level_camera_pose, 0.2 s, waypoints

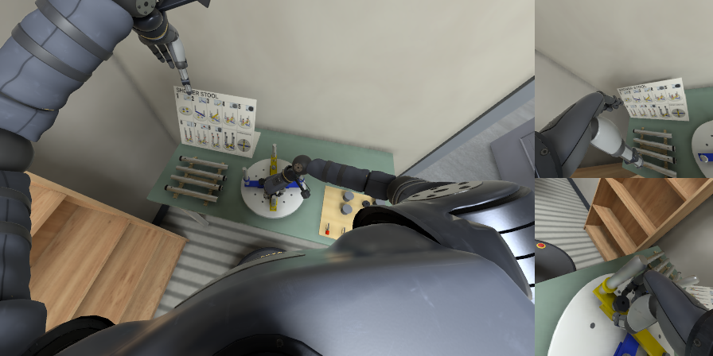R 27 736 300, 0 100 0, -97 0 -25, 21, tips 15 22 124, 15 72 125, 6 45 70, -10 41 62, -22 40 56. L -211 280 447, 0 100 0, 34 0 -94, 96, tips 15 12 123, 21 -106 124, 4 -106 125, -13 -107 122, -28 -104 102. Base. Head -20 62. Camera 820, 0 88 47, 100 0 0
R507684325500600500403500475021t500500500i500500500m500500500r500500500l500500500 L447570362500600500534500406096t500500500i500500500m500500500r500500500l500500500 B500500500 E500500

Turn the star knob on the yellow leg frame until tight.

R507684325500600500403500475020t500501500i500499500m500499505r500499504l501499504 E501500
